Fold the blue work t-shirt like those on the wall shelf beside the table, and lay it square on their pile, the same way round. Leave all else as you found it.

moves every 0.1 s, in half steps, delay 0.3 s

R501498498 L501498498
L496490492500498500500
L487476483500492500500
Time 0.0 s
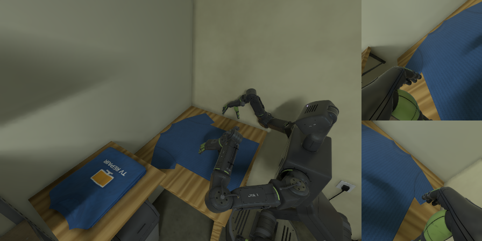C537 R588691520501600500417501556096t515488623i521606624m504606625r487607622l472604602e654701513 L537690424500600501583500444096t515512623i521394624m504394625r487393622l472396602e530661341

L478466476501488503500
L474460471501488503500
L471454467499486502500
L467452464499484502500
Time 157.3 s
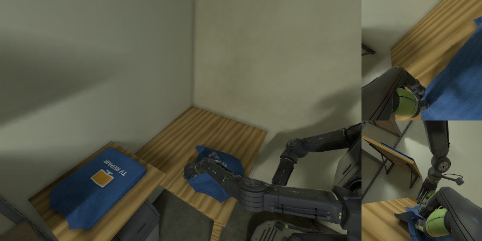C537 R559723384426567509436427523001t514537625i521552626m504554626r488547622l472549609e660683426 L509726412499600500580501439002t515463625i521447626m504445626r487448622l472443609e557643335

Lt500489497i499507498m500503498
L504496499t502477491i498513495m501505496
Lt503467485i498519492m501507495
Lt504466484i497521491m501508496
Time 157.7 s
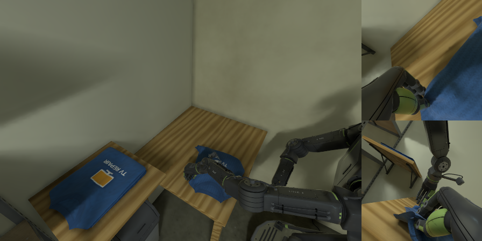C537 R559723384426567509436427523001t514537625i521552626m504554626r488547622l472549609e660683426 L509726412499600500580500439000t515463626i522447626m504449626r487453621l472449610e557643335

hold
hold
Lt504467484
hold
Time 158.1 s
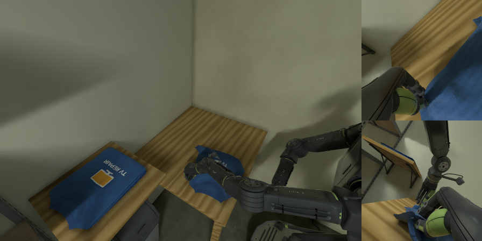C537 R559723384426567509436427523001t514537625i521552626m504554626r488547622l472549609e660683426 L509726412499600500580501439000t514460625i521447626m504450625r487453621l472451609e557643335

hold
R504492499 L504492499
R504486499e506506502 L504484501
R502478501e511510504 L506472502
R502470501e509506505 L506466502
R503462499e501496509 L505458504
R504460499e496490511 L507454504
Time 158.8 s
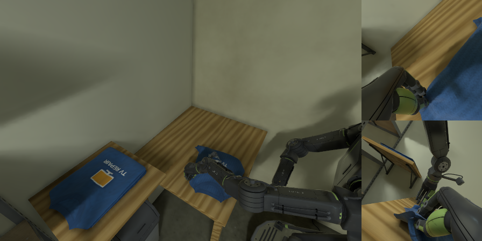C537 R559722384426567509436427523001t514537625i521552626m504554626r488547622l472549609e660683427 L509724412499600500580501439000t515460625i522448626m505450625r487453621l472451609e557642334

R504456501e496486513 L506448506
R502452501e494486513 L507446504
R502452501e492486512 L509446505
R503452499e492486512 L509446505
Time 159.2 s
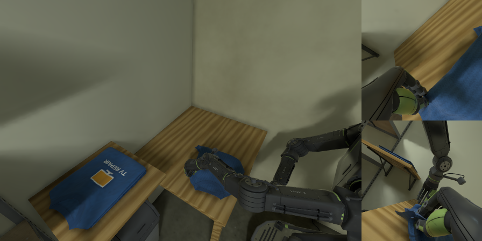C537 R560715383427567509436427523001t514537625i521552626m504554626r488547622l472549609e661683429 L510716413499600500580501439000t515460625i522448626m505450625r487453621l472451609e556637332

R503464499e493488508 L505458504
R504484501501500503500 L504480501
hold
R502498501
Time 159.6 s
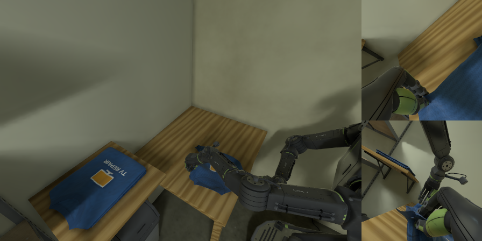C537 R559705383427567509436427523001t514537625i521552626m504554626r488547622l472549609e660680432 L511705414499600500580501440000t515460625i522448626m505450625r487453621l472451609e555631331

hold
hold
hold
hold
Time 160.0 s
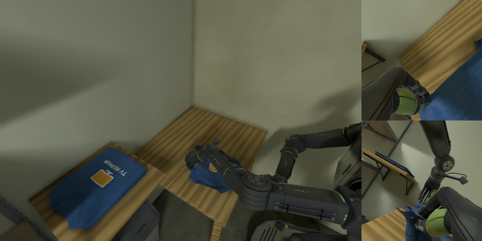C537 R559703384426567510437426523001t514537625i521552626m504554626r488547622l472549609e660680432 L511703414499600500580500440000t515460625i522448626m505450625r487453621l472451609e555630330

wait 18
R507484504 L506484506502500501500
R511470510 L511470512504500501500e500482506
R512464514500502500500 L513462513504500501500
R512462514 L515462513504500501500
R513460517498502499500 L513460513504500501500
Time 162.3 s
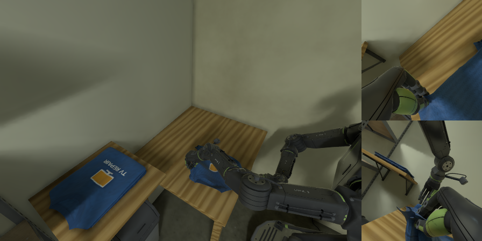C537 R560701384426567510437426523001t514537625i521552626m504554626r488547622l472549609e660679433 L511701415499600501580501440000t515460625i522448626m505450625r487453621l472451609e555630330

R513456517500504500500 L512456514504500501500
R513454517e495480522 L514454515504500501500
R513454517500502500500 L516452516504500501500
R515450518498502499500 L515450518504500501500
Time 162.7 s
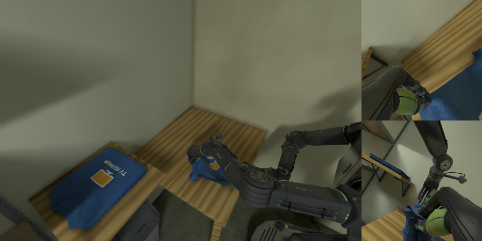C537 R562693388426567510437427525001t514537625i521552626m504554626r488547622l472549609e661677437 L513693418498600504580504440000t515460625i522448626m505450625r487453621l472451609e555625330

R515446518500504500500 L515446519506502502500
R515446519500504500500e498474520 L515446518505502504500e504474506
R515444518e497470522 L514444515505500504500
R515442518500502500500e498472520 L515442518506500502500
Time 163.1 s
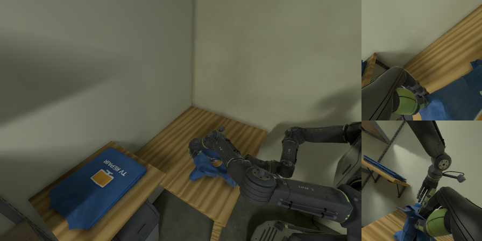C537 R565683392427567512437427526001t514537625i521552626m504554626r488547622l472549609e661673441 L516683422498600507580506440000t515460625i522448626m505450625r487453621l472451609e555622330

R515440519500504500500e496474518 L517440520506500500500
R515438519500504500500e496472518 L517438518506500502500
R515436519500504500500e496470518 L515434518506500502500
R515434519500504500500e495468515 L517434520506500502500
